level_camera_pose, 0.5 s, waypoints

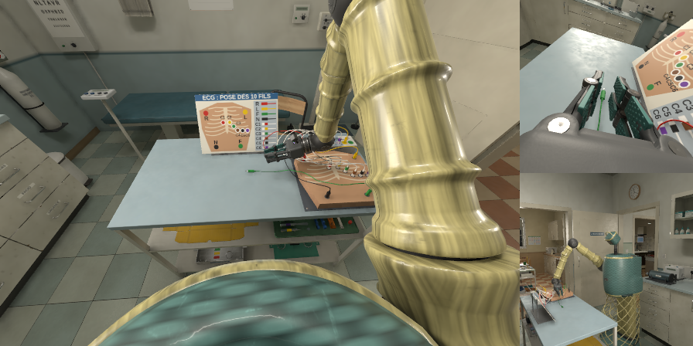R 42 510 585, -93 36 1, 1 1 100, 21. Base. Head -8 47. Camera 1451, 0 73 68, 100 0 0
R511628396407536501501501600021 B500500500 E500500

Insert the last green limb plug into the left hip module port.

R496646398407536502502500600021
